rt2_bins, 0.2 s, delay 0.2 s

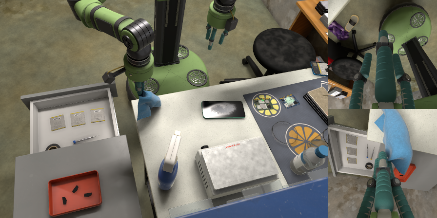R 543 -292 380, -1 -1 -100, 70 72 -1, 4. L 399 9 394, 1 0 -100, -18 -98 0, 46. Camera 1010 -369 1051, -48 17 -86, 25 97 5

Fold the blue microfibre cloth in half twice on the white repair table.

0 126 126 146 128 128 155 254 128 128 128 128 128 128 141
